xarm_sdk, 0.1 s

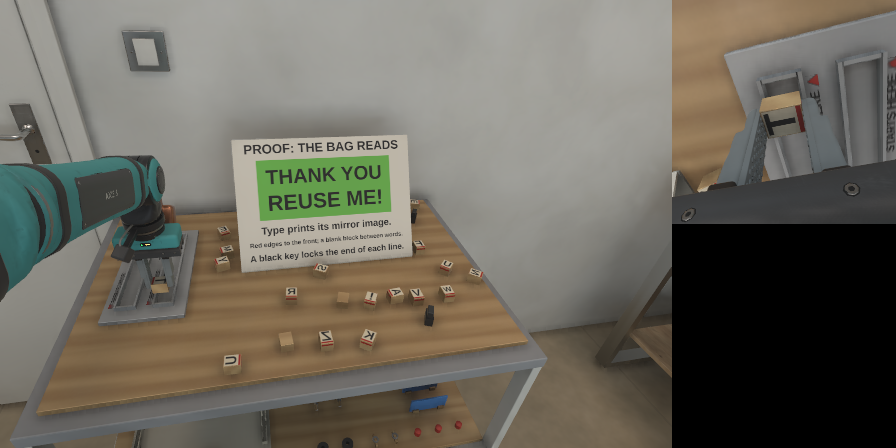R 670 44 76, 0 0 -100, -9 100 0, 29. Camera 47 -225 631, 82 -11 -56, -9 -99 5
arm.set_servo_cartesian([669.7, 43.6, 76.5, -179.9, -0.3, -174.8])
arm.set_gripper_position(224)

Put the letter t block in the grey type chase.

arm.set_servo_cartesian([668.5, 43.5, 65.3, -179.9, -0.3, -174.8])
arm.set_gripper_position(154)
